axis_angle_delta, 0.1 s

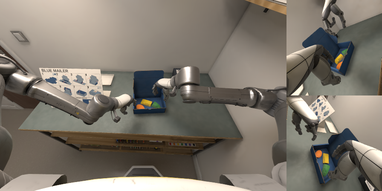R 533 -104 210, -1 0 -100, 74 67 -1, 51, tips 13 17 134, 25 84 135, 7 85 135, -11 43 71. L 482 77 150, 13 -11 -99, -76 63 -17, 35, tips 13 -15 134, 16 -86 135, 7 -47 81, -11 -43 72. Base. Head 0 50. Camera 134 -2 701, 63 0 -77, 0 -100 0

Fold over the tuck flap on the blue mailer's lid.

right position: -0.1 0.0 0.0; rotation: -0.69 -0.71 -0.16 0.1; gripper: 5.1; thumb: -0.1 0.0 0.0; index: 0.0 0.0 0.0; middle: 0.0 0.0 0.0; ring: 0.0 0.0 0.0
left position: -0.1 0.0 0.0; rotation: -0.70 -0.71 0.06 0.1; gripper: 3.5; thumb: 0.0 0.0 0.0; index: 0.0 0.0 0.0; middle: 0.1 0.0 0.0; ring: 0.0 0.0 -0.1
base: 1.0 -1.7 2.2
